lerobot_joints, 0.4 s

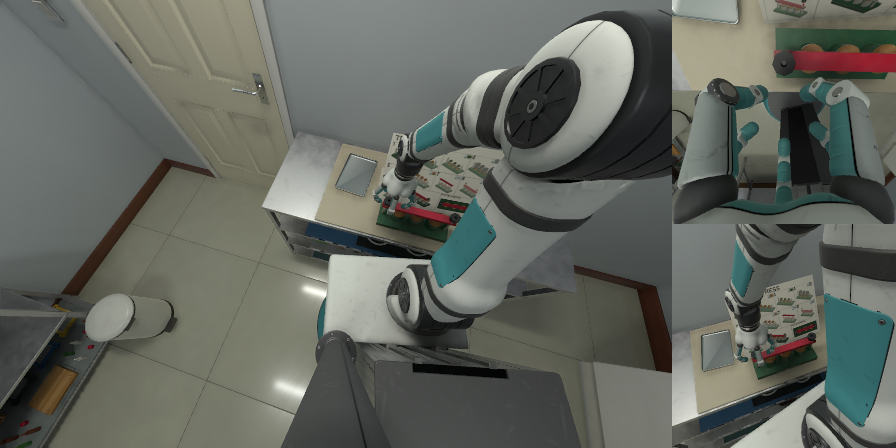R joints -3 9 138 0 33 159, 408 17 237, 1 0 -100, -92 -40 0, 70, tips 0 -43 147, 41 -13 147, 25 35 147, -25 35 147, -41 -13 147. Torso joints 797. Base. Camera 1 191 919, 40 2 -91, 6 -100 0
{"j1.pos": -2.7, "j2.pos": 8.8, "j3.pos": 138.1, "j4.pos": -0.1, "j5.pos": 32.7, "j6.pos": 159.1, "grip.pos": 44, "thumb_x.pos": 0.0, "thumb_y.pos": -42.8, "thumb_z.pos": 146.7, "index_x.pos": 40.9, "index_y.pos": -13.4, "index_z.pos": 146.8, "middle_x.pos": 25.3, "middle_y.pos": 34.8, "middle_z.pos": 146.8, "ring_x.pos": -25.0, "ring_y.pos": 34.7, "ring_z.pos": 146.7, "little_x.pos": -41.1, "little_y.pos": -13.1, "little_z.pos": 146.5, "t1.pos": 796.8, "forward.pos": 0.0, "left.pos": 0.0, "turn_left.pos": 0.0}

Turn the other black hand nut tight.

{"done": true}
